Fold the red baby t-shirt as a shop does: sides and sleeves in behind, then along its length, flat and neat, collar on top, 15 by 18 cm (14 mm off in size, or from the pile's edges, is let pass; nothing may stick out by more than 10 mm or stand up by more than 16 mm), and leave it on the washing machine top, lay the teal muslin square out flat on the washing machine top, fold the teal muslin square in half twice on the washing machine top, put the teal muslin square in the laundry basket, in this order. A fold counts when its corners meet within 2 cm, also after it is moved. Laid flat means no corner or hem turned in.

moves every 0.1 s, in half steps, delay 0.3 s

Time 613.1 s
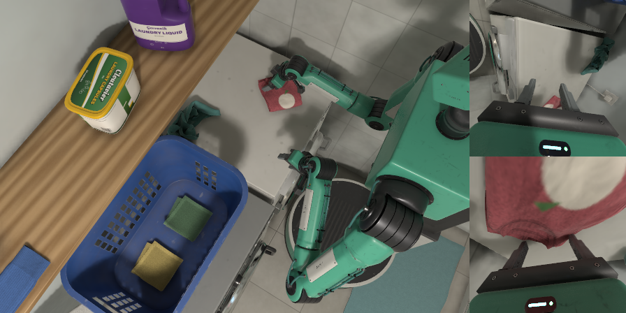C569 R530847470459587528446502416083e634820414 L543823367458581541430442542050e552809258

R471500536
R471498534
R471498536500502502503
R473496532
R475492530
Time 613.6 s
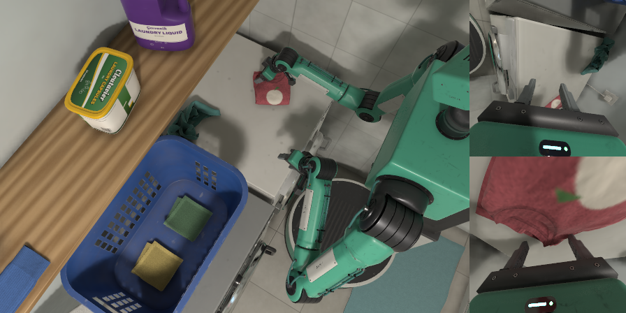C569 R521848480459587529446503416084e626817421 L543823367458581541430442542050e552809258

R475492530
R475496532
R475498532
R475498530500502500500
R478500528
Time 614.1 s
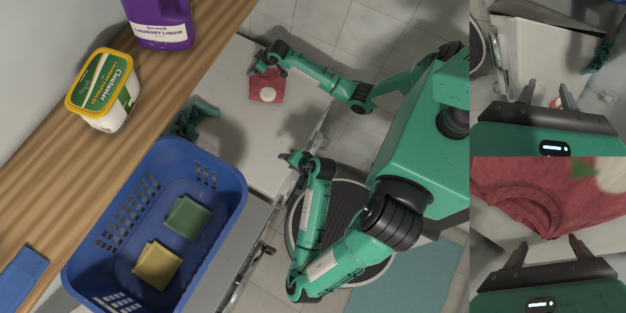C569 R514847488459586529445502416086e618812427 L543823367458581541430442542050e552809258

R478500526
R478498526
R480498524
R482500523
R482500521
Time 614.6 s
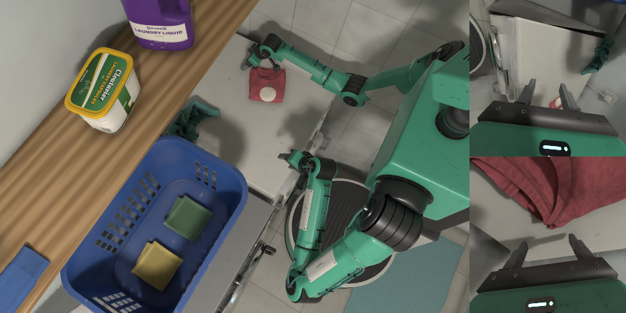C569 R507847497459587529445502417086e610807433 L543823367458581541430442542050e552809258

R482498521
R484498519500502500500
R487498517
hold
R500498502
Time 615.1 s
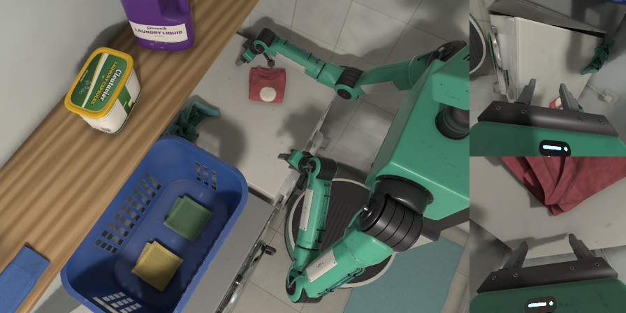C569 R502848502460587530444502417086e604802437 L543823367458581541430442542050e552809258

hold
hold
R504482496498502500500
R505464492496504498500
R507454489494504498500
R509456485494506498500
